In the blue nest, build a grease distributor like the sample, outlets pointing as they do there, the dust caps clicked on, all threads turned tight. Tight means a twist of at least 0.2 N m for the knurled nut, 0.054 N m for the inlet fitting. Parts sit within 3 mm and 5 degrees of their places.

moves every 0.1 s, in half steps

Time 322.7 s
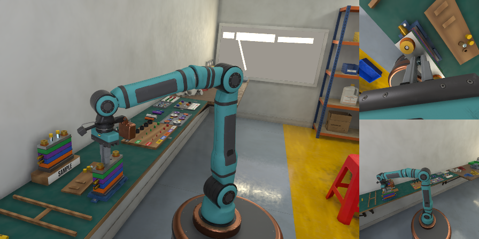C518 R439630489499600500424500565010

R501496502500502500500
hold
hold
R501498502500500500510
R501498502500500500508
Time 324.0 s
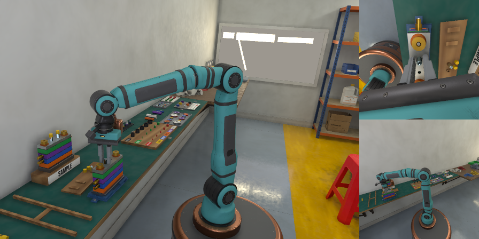C518 R439630489500600500400500509018

R502498502500366500500
R502496502500366500500
R503496503500366500500
R501496503499366502500
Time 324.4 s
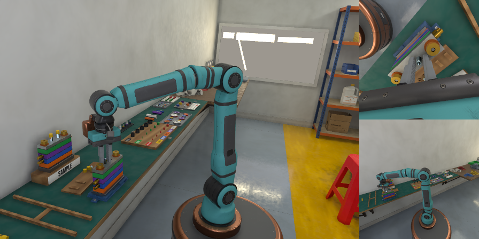C518 R439630489500600500425500434018

R501498501499372501500
R501498502498404501500
R503498501500442500482
R502498501500476500500
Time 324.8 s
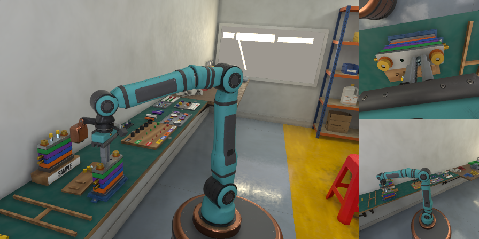C518 R439630489500600500480500402010

hold
hold
R502496500500508500500
R502496502500546500500
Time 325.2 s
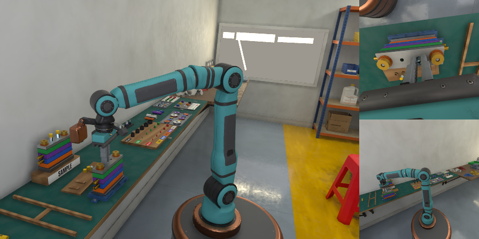C518 R439630489500600500480500402010

R502496500498588500500
R502496501498620500500
R503496501500630500500
R501496502500632500500
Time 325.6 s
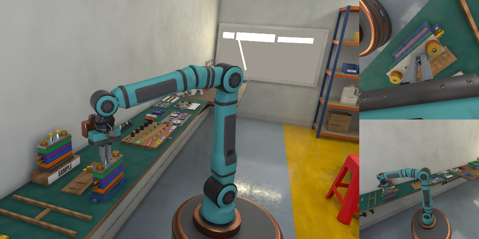C518 R439630489500600500422500437010

R501496501500632500500
R502496501500630500500
R502496501500630500500
R502496500500630500500
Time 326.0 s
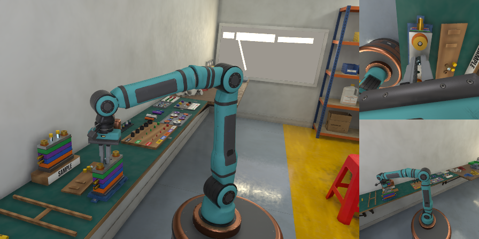C518 R439630489500600500401500511010

R502496500500624500500
R502496500500588500500
hold
R502496503499514498500
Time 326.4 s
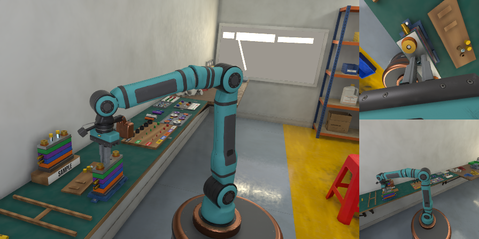C518 R439630489500600500417499556011

hold
hold
R504496502500500500510
R504496502500500500507
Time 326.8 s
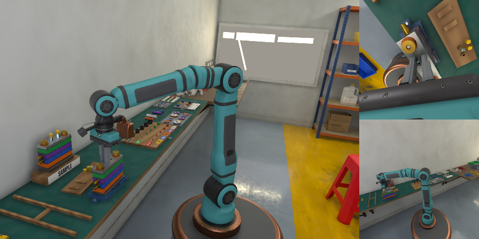C518 R439630489500600500418500557021

hold
R501498502
hold
hold
hold
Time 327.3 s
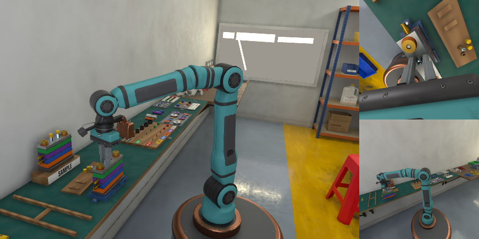C518 R440630489500600500418500557018

R501476502498498501500
R499456506498490501500
R488442518500460500500
R477446534500426500500
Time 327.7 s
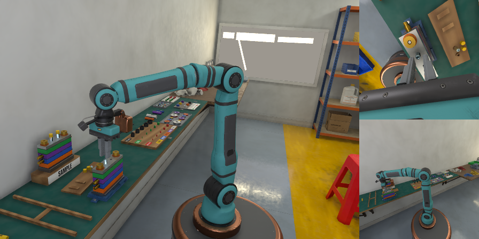C518 R438623491500600500411500546018

R466460545500398500500
R464470552500386500497
R463480552500382502500
R465488550500382502500
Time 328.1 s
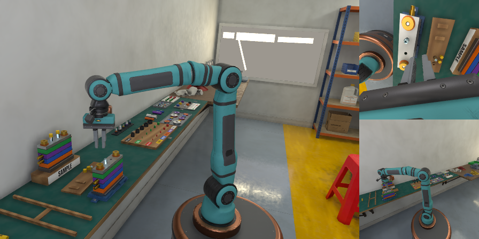C518 R432618499500600500402500479015

R466494548500382502500
R467498546500382500500
R467502546502382501500
R467508546502380501500
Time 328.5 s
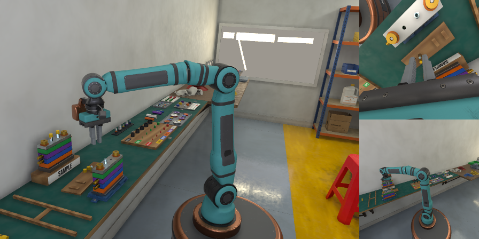C518 R426618507500600500440500420015

R469514544500380503500
R471520541498380501500
R474526538500382500500
R476534535500382500500
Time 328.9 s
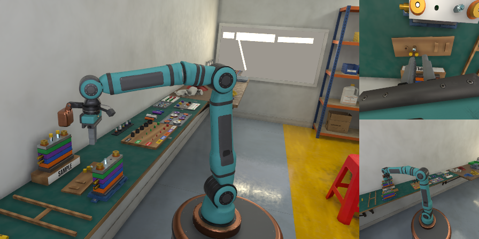C518 R420622514500600500508500400015

R478542530500382500500
R483548528500382500500
R486554521499382502500
R491560516499384502500
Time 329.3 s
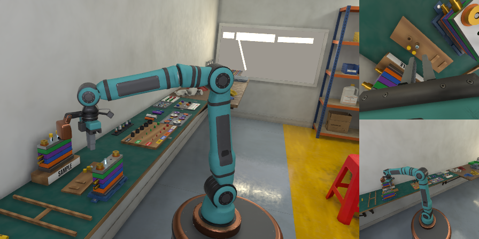C518 R417631518500600500571500430015

R495562512499392502500
R498560507500408500500
R500552504500436500500
R501544502500462500500
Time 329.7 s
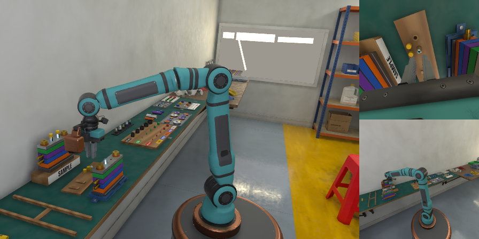C518 R416642519500600500597500475015

R502526501
R502512500
hold
hold
hold
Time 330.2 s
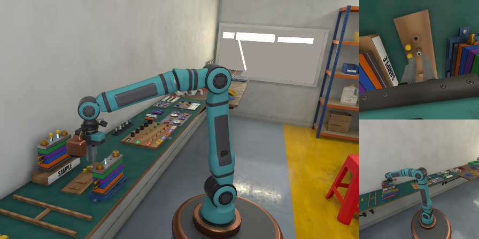C518 R416645519500600500598500479015

R500510502
R500526502500502500500
R500542502
R500546500
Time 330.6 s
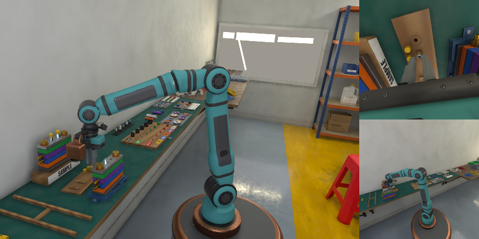C518 R416650519500600500598500478015

R502542500
R502532502
R502518502
hold
